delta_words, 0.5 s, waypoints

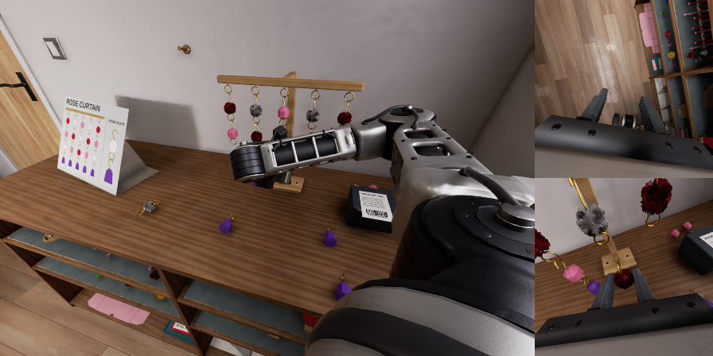R 38 319 498, 35 56 75, 90 0 -43, 31. L -411 318 -38, -25 94 23, 67 0 74, 56. Base. Head -47 34. Camera 1249, 0 56 83, 100 0 0

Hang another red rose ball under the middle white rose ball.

R left 12 up 6 away 11 tipaway 7 ccw 10 tipright 3 close 3 L right 0 B500500500
